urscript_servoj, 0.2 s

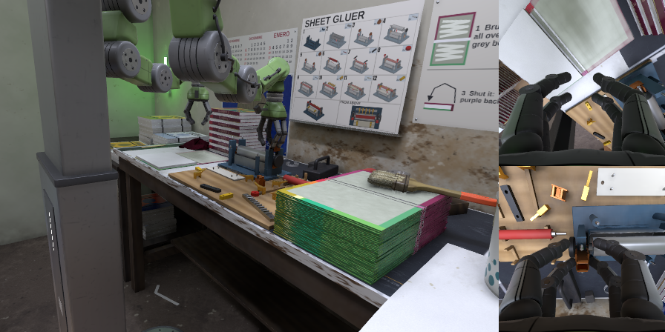R joints -25 8 53 45 130 134 65, 527 20 998, 1 0 -100, -2 100 0, 34, tips 18 -25 147, 18 25 147, -18 18 151, -18 -17 150. L joints 29 -15 79 48 121 147 -128, 444 406 1036, 0 -1 -100, 77 -64 0, 32, tips 18 24 147, 18 -24 146, -18 -24 146, -18 24 147. Torso joints 825. Base. Camera -251 -766 1185, 63 74 -25, 77 -64 5
servoj([-0.4427, 0.1472, 0.9224, 0.7932, 2.2735, 2.3434, 1.1276]) # right
rq_move(187) # right
set_thumb([0.018, -0.025, 0.147]) # right
set_index([0.018, 0.025, 0.147]) # right
set_middle([-0.018, 0.018, 0.151]) # right
set_ring([-0.018, -0.017, 0.150]) # right
servoj([0.5101, -0.2650, 1.3794, 0.8407, 2.1056, 2.5646, -2.2410]) # left
rq_move(191) # left
set_thumb([0.018, 0.024, 0.147]) # left
set_index([0.018, -0.024, 0.146]) # left
set_middle([-0.018, -0.024, 0.146]) # left
set_ring([-0.018, 0.024, 0.147]) # left
set_torso([0.825])
set_base([0.000, 0.000, 0.0000])

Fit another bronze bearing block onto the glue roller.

servoj([-0.4376, 0.1628, 0.9130, 0.7776, 2.2763, 2.3459, 1.1220]) # right
set_middle([-0.018, 0.004, 0.146]) # right
set_ring([-0.018, -0.003, 0.146]) # right
set_thumb([0.018, 0.025, 0.147]) # left
set_index([0.018, -0.023, 0.146]) # left
set_middle([-0.018, -0.024, 0.147]) # left
set_ring([-0.018, 0.025, 0.147]) # left
set_base([0.000, 0.000, 0.0003])
